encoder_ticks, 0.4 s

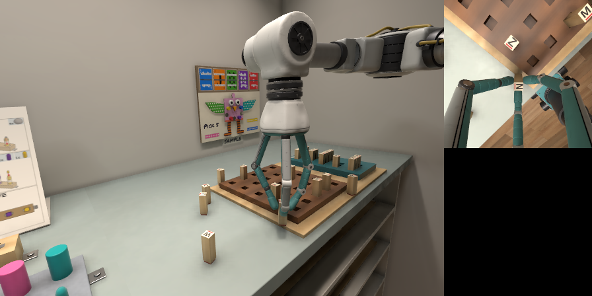R joints 99 27 -91 107 -87 90 65, 434 5 49, 0 0 -100, -96 -27 0, 17, tips 0 -15 200, 14 8 199, -13 7 199. Torso joints 285. Base. Camera 183 303 258, 81 -53 -23, -56 -83 -5
3170,2354,1012,3271,1055,3071,2785,17,0,-15,200,14,8,199,-13,7,199,285,0,0,2048

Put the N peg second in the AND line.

3189,2358,1029,3268,1079,3091,2768,0,0,-10,199,9,4,198,-8,4,198,285,0,0,2048
